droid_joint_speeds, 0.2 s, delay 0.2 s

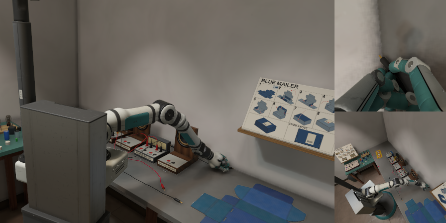R joints 30 79 58 -111 24 -15, 748 -503 12, 45 -69 -56, 24 70 -67, 22, tips 0 24 109, 10 -3 144, -16 -18 82, -5 8 144, -16 -5 147. Torso joints 704. Base. Camera -720 -542 787, 91 29 -30, 33 -94 9

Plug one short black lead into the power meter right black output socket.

[0.00, 0.00, 0.00, 0.00, 0.00, 0.00, 0.88, 0.000, 0.000, 0.000, 0.000, 0.000, 0.000, 0.000, 0.000, 0.000, 0.000, 0.009, 0.006, 0.000, 0.000, 0.000, 0.000, 0.000, 0.000, 0.00]
